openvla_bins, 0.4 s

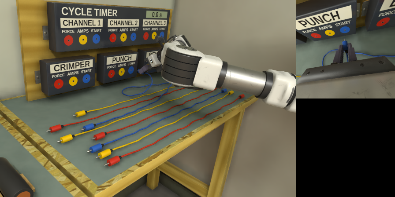R -22 -125 1086, -66 36 66, 62 -23 75, 15. Base. Camera 378, 9 -92 -38

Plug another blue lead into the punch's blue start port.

116 126 142 127 136 131 0 128 128 128
